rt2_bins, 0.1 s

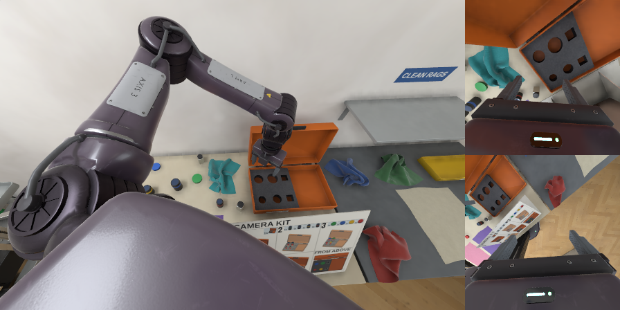R 379 -345 537, 0 0 -100, 0 -100 0, 110. L 462 99 193, 0 -1 -100, -7 -100 1, 85. Base. Head 32 54. Camera 118 37 736, 49 31 -81, 52 -85 0

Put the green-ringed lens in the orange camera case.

0 128 128 128 128 128 128 0 127 129 128 128 128 128 58 128 128 128 128 128
